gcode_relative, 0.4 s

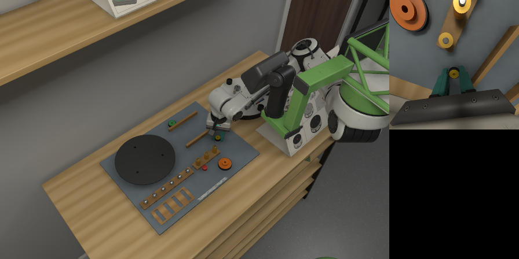R 741 144 23, 0 0 -100, 68 73 0, 26. Base. Camera 53 664 1120, 55 -32 -77, -52 -85 -1

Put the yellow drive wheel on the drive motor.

G91 G1 X3.8 Y-3.6 Z11.9 A0.0 B0.0 C0.0 S0.0
